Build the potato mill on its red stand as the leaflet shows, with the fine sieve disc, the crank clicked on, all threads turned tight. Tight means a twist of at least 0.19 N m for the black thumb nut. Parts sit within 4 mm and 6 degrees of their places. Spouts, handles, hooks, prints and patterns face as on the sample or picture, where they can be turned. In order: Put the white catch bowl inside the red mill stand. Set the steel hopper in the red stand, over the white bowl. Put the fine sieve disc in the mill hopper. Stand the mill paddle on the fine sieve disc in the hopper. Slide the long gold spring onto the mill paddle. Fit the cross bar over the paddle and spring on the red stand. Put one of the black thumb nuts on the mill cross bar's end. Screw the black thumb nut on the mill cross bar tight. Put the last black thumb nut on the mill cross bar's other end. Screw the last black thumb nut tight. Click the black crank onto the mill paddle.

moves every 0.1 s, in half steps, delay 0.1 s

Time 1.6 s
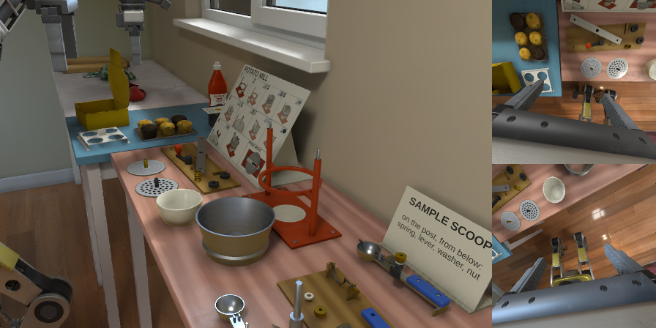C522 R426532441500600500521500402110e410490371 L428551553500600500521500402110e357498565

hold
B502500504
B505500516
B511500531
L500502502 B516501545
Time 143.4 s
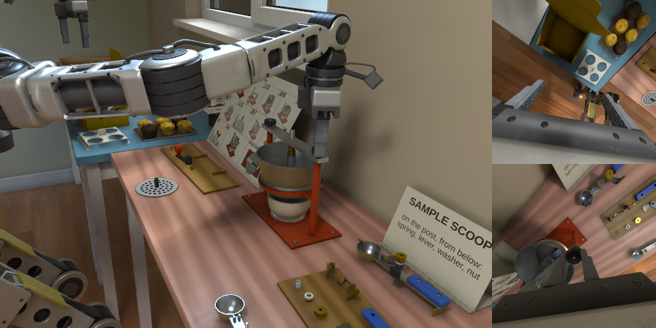C522 R537573445500600500486500401025e478532405 L369549602500600500575500434110e306507569

R500500500500610500500
R500500500500612500500
R500500500500612500500
R500500500500610500500
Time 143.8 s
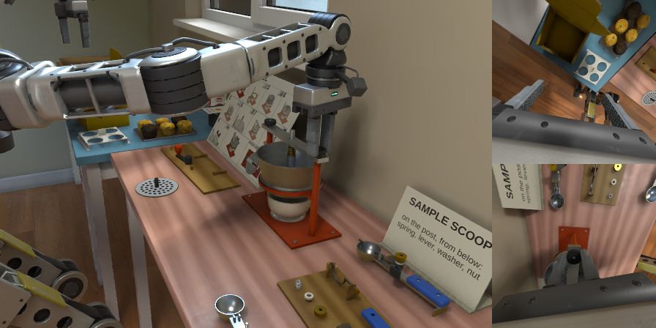C522 R537573445500600500419500442025e478532405 L369548602500600500575500434110e306507569

R500500500500610500500
R500500500500612500500
R500500500500612500500e500492500
R500500500500612500500
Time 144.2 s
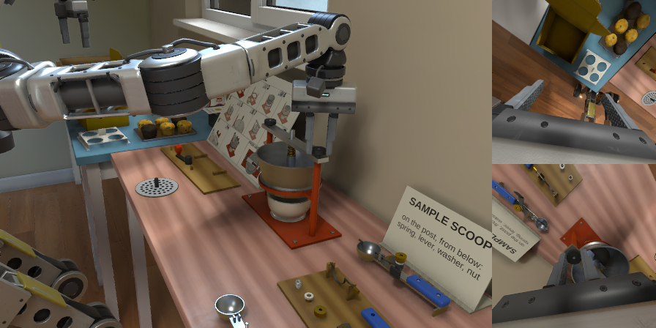C522 R537573445500600500402500520025e478532405 L369549602500600500575500434110e306507569

R500500500500612500500
R500500500500610500500
R500500500500610500500
R500500500500612500500
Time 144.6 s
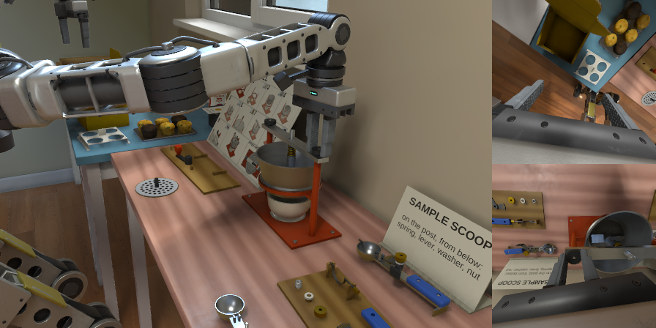C522 R537573445500600500448500585025e478531405 L369549602500600500575500434110e306507569

R500500500500612500500
R500500500500610500500
R500500500500610500500
R500500500500612500500e498492500
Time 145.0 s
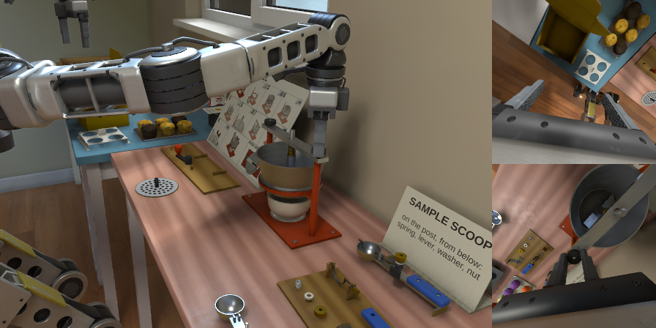C522 R537574445500600500527500596025e478531405 L369549602500600500575500434110e306507569

R500500500500612500500
R500500500500612500500
R500498500500612500500
R500498500500610500500
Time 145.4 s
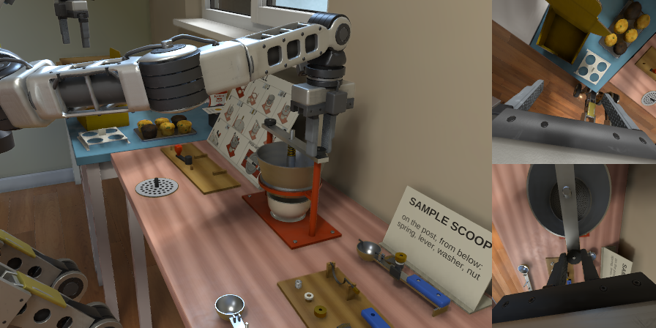C522 R537574445500600500589500545025e478530405 L369549602500600500575500434110e306507569

R500498500500606500500
R500498500500586500500
R500498500500560500512
R500498500500532500500
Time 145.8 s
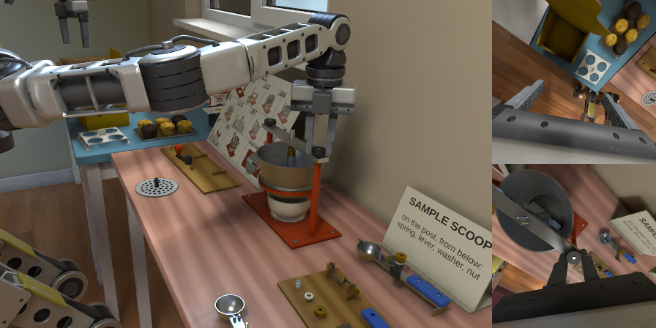C522 R537574445500600500596500473025e478531405 L369549602500600500575500434110e306507569

hold
hold
R500502500500496500500
R500500500500480500500
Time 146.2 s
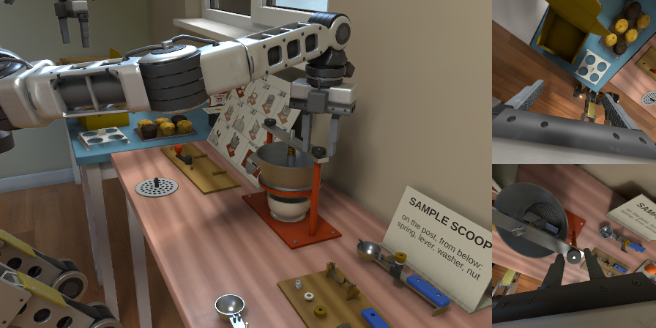C522 R537573445500600500591500459037e478531405 L369549602500600500575500434110e306507569

R500500500500458500500
R500500500500426500500
R500502500500402500500
R500500500500392500500e500498500
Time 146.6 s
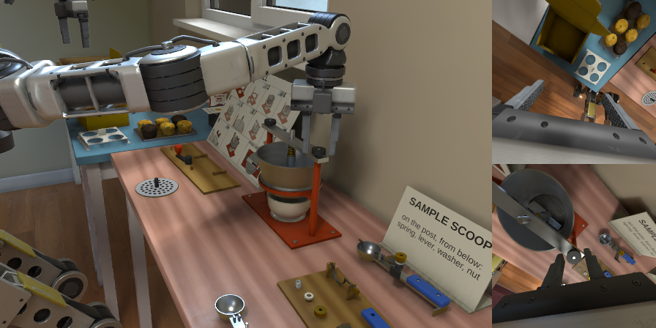C522 R537573445500600500599500490037e478531405 L369549602500600500575500434110e306507569

R500500500500390500500
R500500500500388500500
R500500500500388500500
R500500500500390500500
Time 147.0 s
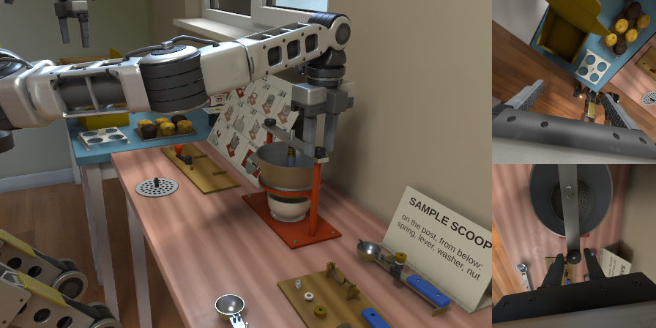C522 R537573445500600500576500565037e478531405 L369549602500600500575500434110e306507569

R500500500500390500500
R500500500500388500500e500498500
R500500500500388500500
R500500500500390500500
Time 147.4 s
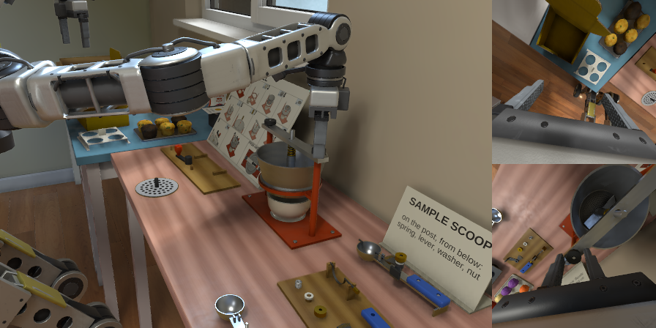C522 R537573445500600500504500600037e478531405 L369549602500600500575500434110e306507569

R500500500500390500500
R500500500500388500500
R500500500500388500500
R500500500500390500500e500498500
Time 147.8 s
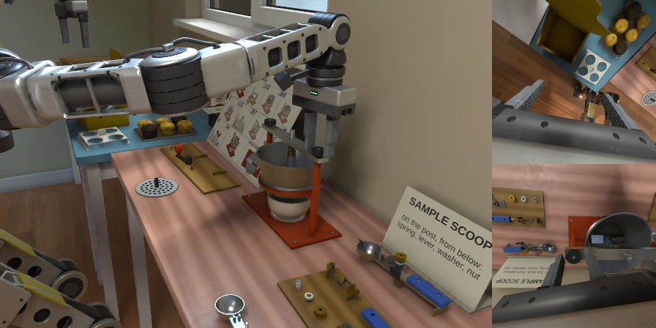C522 R537573445500600500429500571037e478532405 L369549602500600500575500434110e306507569

R500500498500390500500
R500500500500388500500
R500500500500388500500
R500500500500390500500
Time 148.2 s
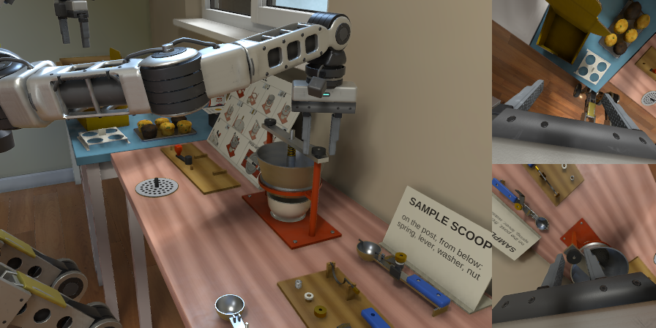C522 R537573445500600500400500496037e478532405 L369549602500600500575500434110e306507569

R500500500500390500500
R500500500500388502500e498494502
R500500500500388502500
R500500500500390500500
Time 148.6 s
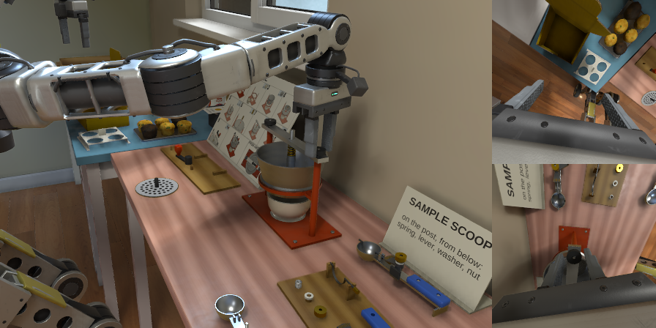C522 R537574445500600500435500424037e478532405 L369549602500600500575500434110e306507569

R500500500500394500463
R500500500500414500500
R500500500500440500500
R500500500500468500500
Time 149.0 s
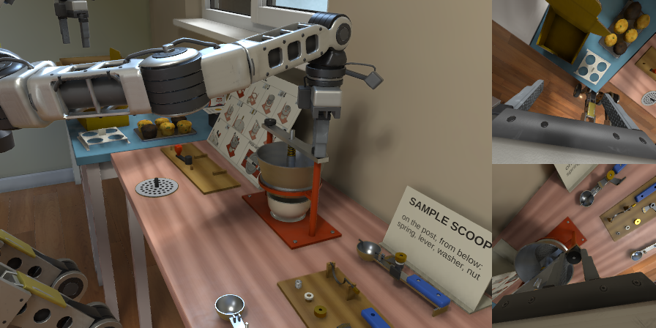C522 R537573445500600500503500400026e478532406 L369549602500600500575500434110e306507569

hold
hold
hold
hold
R500500500500520500500
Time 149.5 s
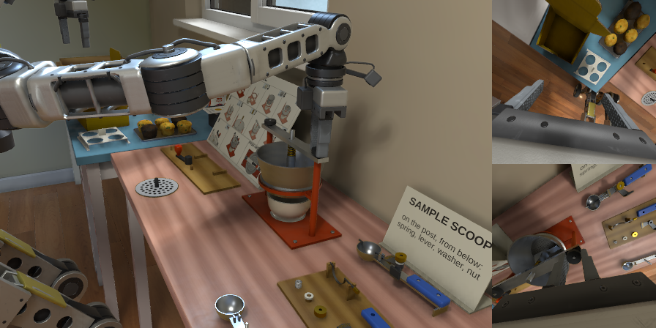C522 R537573445500600500518500402026e478532406 L369549602500600500575500434110e306507569

R500500500500546500500
R500500500500576500500
R500500500500598500500
R500500500500608500500
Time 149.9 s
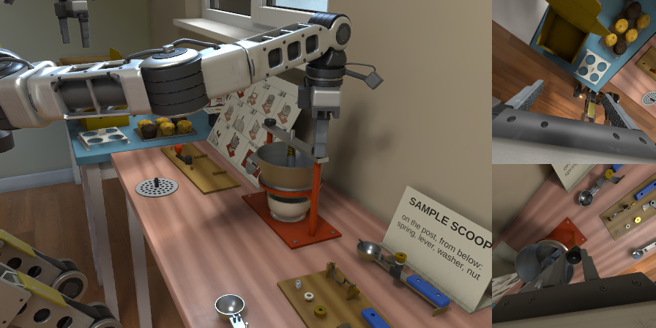C522 R537573445500600500486500401026e478532406 L369549602500600500575500434110e306507569

R500500500500610500500e500496500
R500500500500610500500
R500500500500612500500
R500500500500612500500
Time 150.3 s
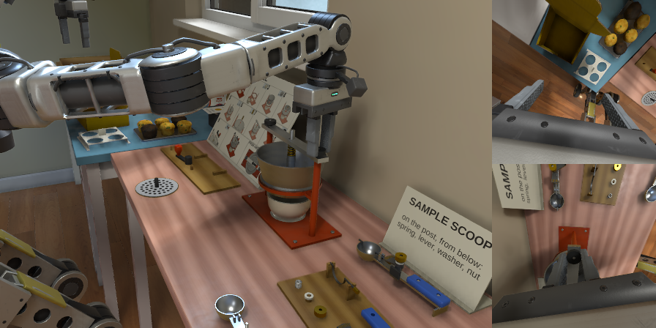C522 R537573445500600500419500442026e478532405 L369549602500600500575500434110e306507569

R500500500500610500500
R500500500500610500500
R500500500500612500500e500492500
R500500500500612500500
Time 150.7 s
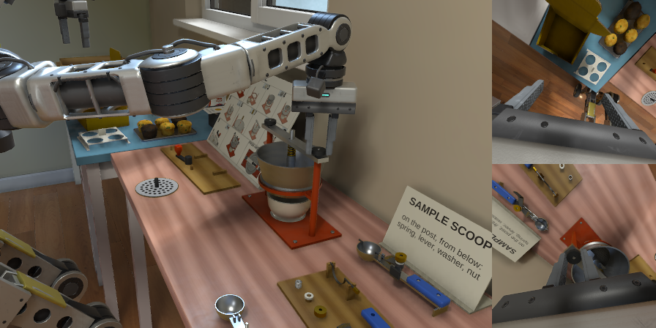C522 R537574445500600500402500520026e478532405 L369549602500600500575500434110e306507569

R500498500500612500500
R500498500500610500500
R500498500500610500500
R500498500500612500500
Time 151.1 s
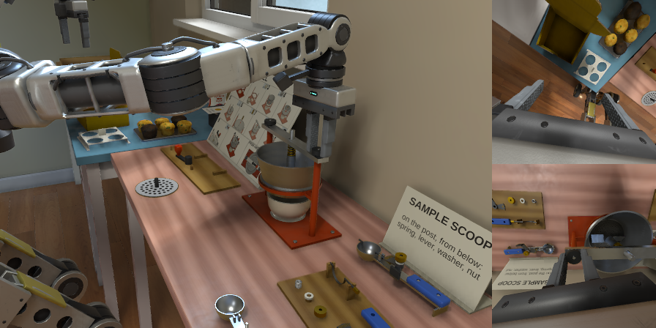C522 R537574445500600500448500586026e478531405 L369549602500600500575500434110e306507569

R500498500500606500500
R500498500500580500500
R500498500500554500500
R500498500500540500500
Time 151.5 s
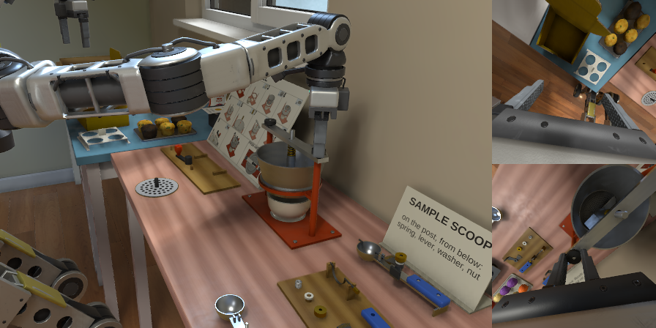C522 R537574445500600500518500598026e478531405 L369549602500600500575500434110e306507569

R500498500500536500500
R500498500500536500500
R500498500500542500500
R500498500500568500500e500492502
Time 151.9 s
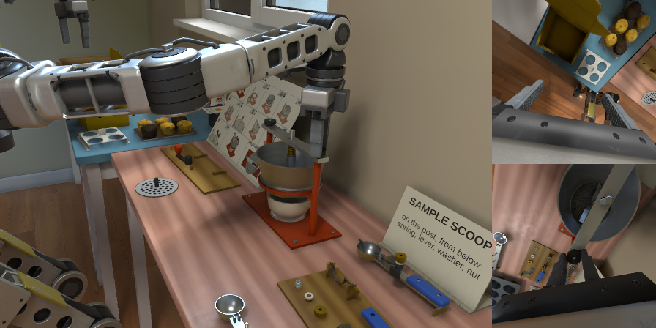C522 R537574445500600500546500589026e478532405 L369549602500600500575500434110e306507569

R500498500500594500500
R500498500500608500500
R500498500500610500500
R500498500500610500500
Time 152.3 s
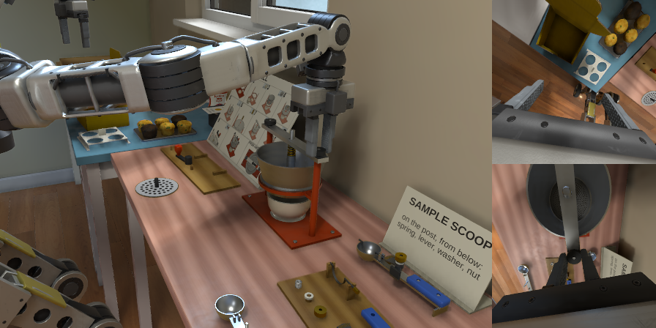C522 R537574445500600500589500545026e478531405 L369549602500600500575500434110e306507569

R500498500500608500500
R500498500500588500500
R500498500500562500511
R500500500500494500500
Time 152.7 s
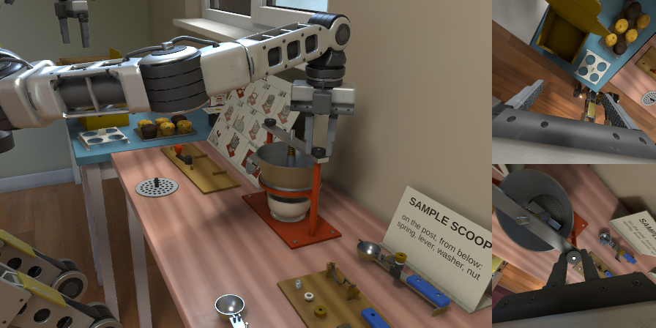C522 R537574445500600500596500473026e478531405 L369549602500600500575500434110e306507569

hold
hold
hold
hold
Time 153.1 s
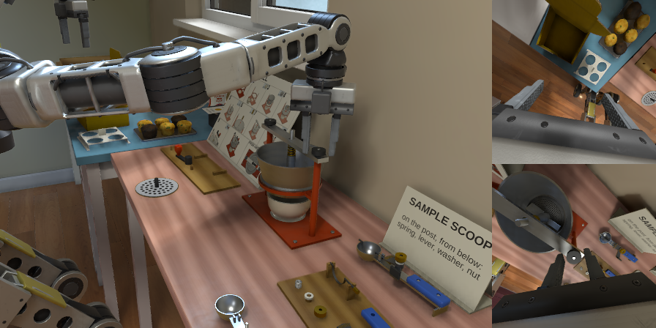C522 R537574445500600500597500476037e478531405 L369549602500600500575500434110e306507569

R500500500500482500500
R500500500500462500500
R500500500500436500500
R500500500500414500500
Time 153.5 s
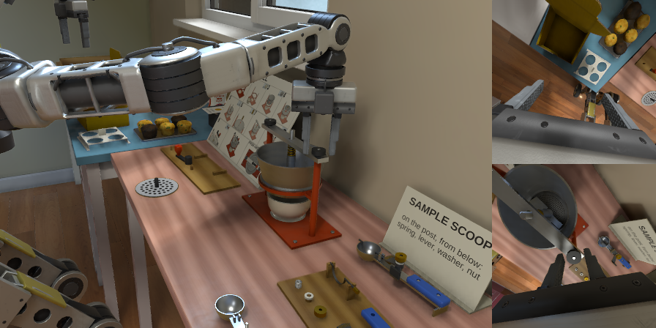C522 R537574445500600500600500495037e478531405 L369549602500600500575500434110e306507569

R500500500500404500500
R500500500500406500463
R500500500500426500500
R500500500500448500500
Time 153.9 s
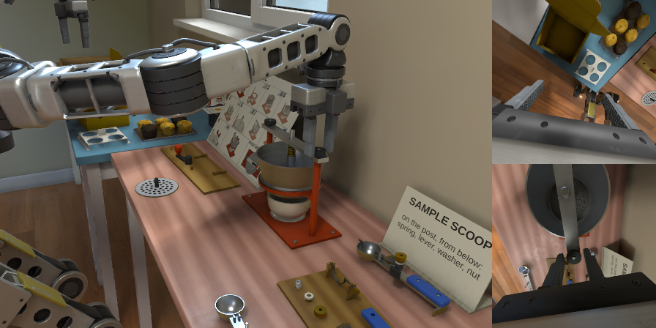C522 R537574445500600500581500558026e478532405 L369549602500600500575500434110e306507569

R500500500500472500500
hold
hold
R500500500500510500500
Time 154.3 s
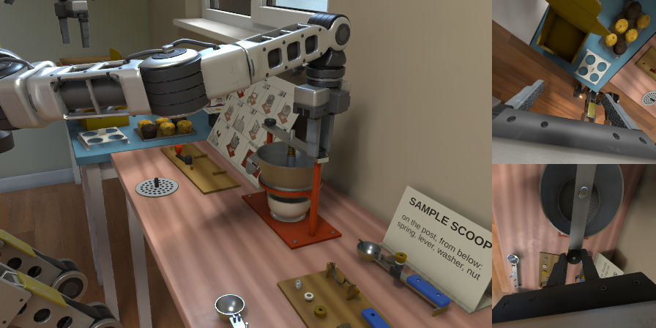C522 R537574445500600500570500571026e478532405 L369549602500600500575500434110e306507569

R500500500500522500500
R500500500500530500500
R500500500500530500500
R500500500500524500500
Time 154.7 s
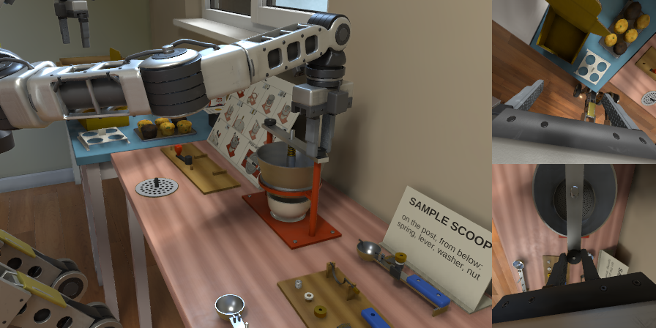C522 R537574445500600500580500560026e478532405 L369549602500600500575500434110e306507569

R500500500500518500500
R500500500500512500500
hold
hold
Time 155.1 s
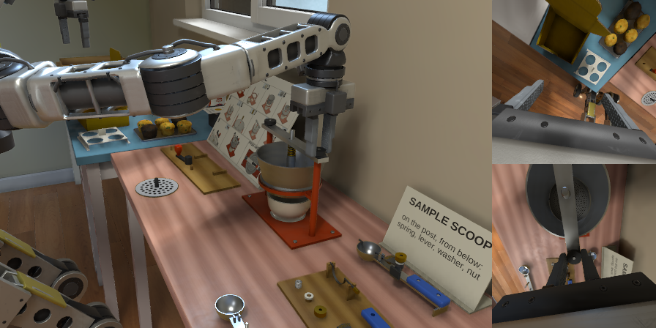C522 R537574445500600500585500552026e478532405 L369549602500600500575500434110e306507569

R500500500500510500500
R500500500500516500500
R500500500500516500500
R500500500500516500500
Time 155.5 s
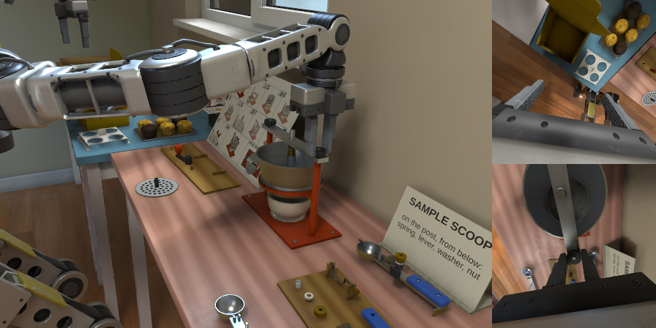C522 R537574445500600500588500547026e478532405 L369549602500600500575500434110e306507569

R500500500500514500500
R500500500500510500500
R500500500500506500500
hold
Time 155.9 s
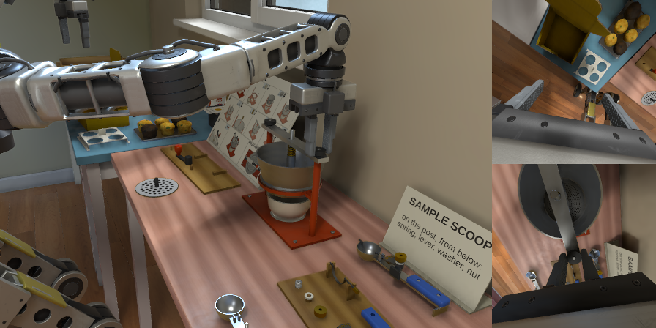C522 R537574445500600500592500540026e478532405 L369549602500600500575500434110e306507569

hold
R500500500500508500500
R500500500500514500500e498490500
R500500498500516500500
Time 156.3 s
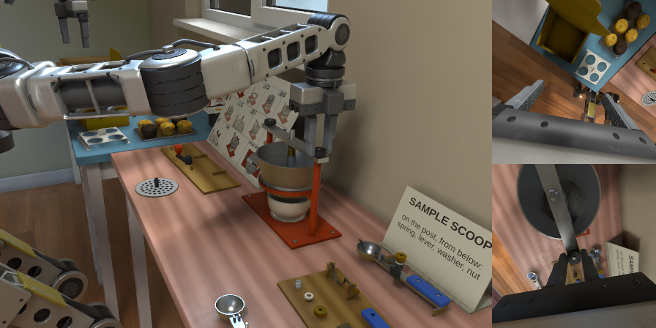C522 R537574445500600500593500536026e478532405 L369549602500600500575500434110e306507569

R500500498500516500500
R500500500500514500500
R500500500500510500500
hold
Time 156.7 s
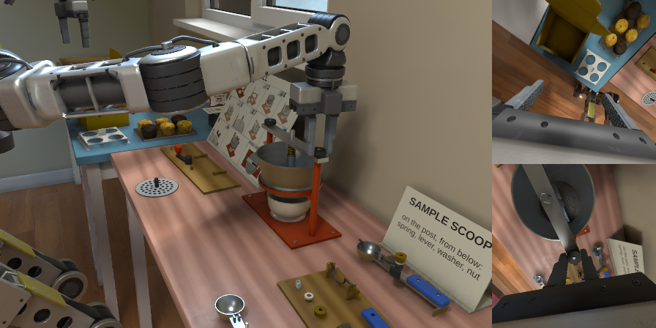C522 R537574445500600500596500527025e478531405 L369549602500600500575500434110e306507569

hold
R500500500500510500500
R500500500500520500500
R500500500500524500500
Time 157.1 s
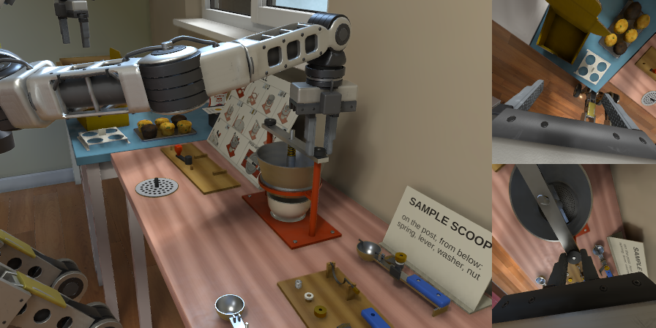C522 R537574445500600500598500521025e478531405 L369549602500600500575500434110e306507569

R500500500500524500500
R500500500500522500500
R500500500500518500500
hold
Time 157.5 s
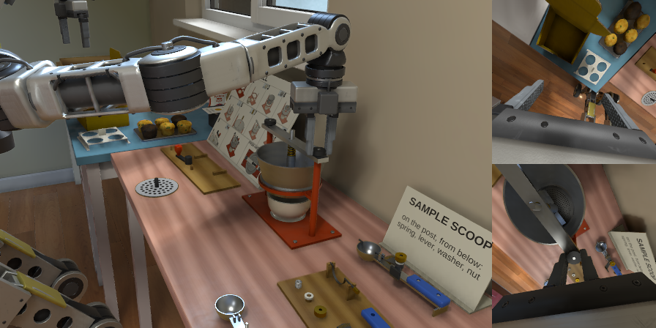C522 R537574445500600500600500507024e478531405 L369549602500600500575500434110e306507569

hold
R500500500500504500513
R500498500500502500500
R500488500
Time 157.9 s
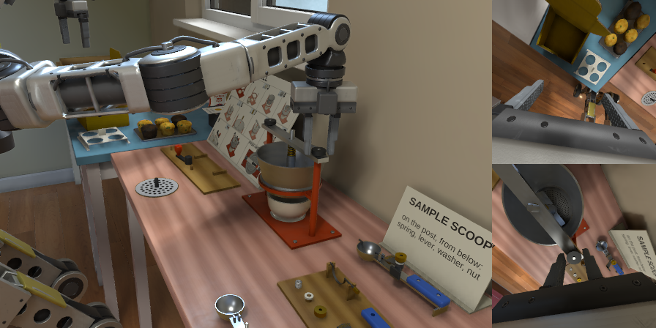C522 R537574445500600500600500504037e478531405 L369549602500600500575500434110e306507569

R498472502
R491448509500496500500
R482432522500490500500
R463436546500476500500
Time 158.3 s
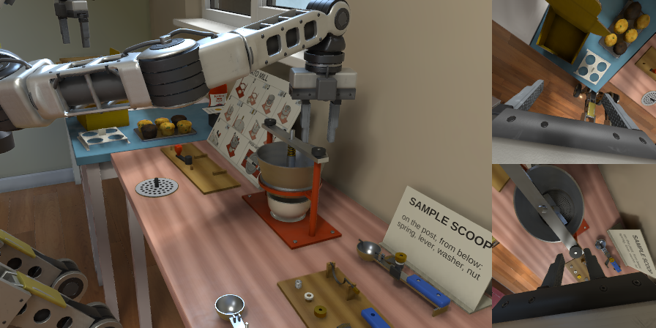C522 R535566447500600500600500506037e478529406 L369549602500600500575500434110e306507569

R445456567500462500503
R436484578500454500500
R433504582500452500500
R431522583500452502500
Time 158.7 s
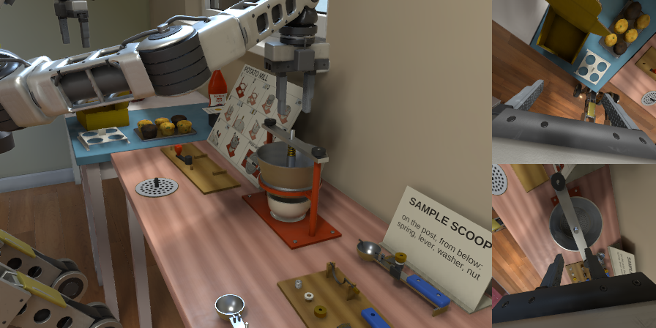C522 R524558461501600500594499534040e478525409 L369549602500600500575500434110e306507569

R431530583500452502500
R434536580500454500500
R434536580500454500500
R434534580500454502500e506502543
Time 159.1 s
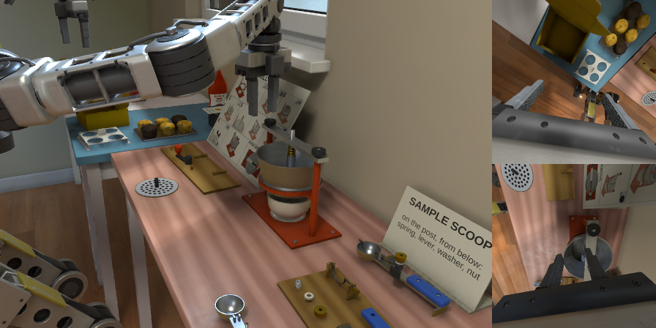C522 R509565479501600500576500564040e479527414 L369549602500600500575500434110e306507569

R433534582502454502500e505500549
R433536582502454500500
R434536580500454500500
R434534580500454500500
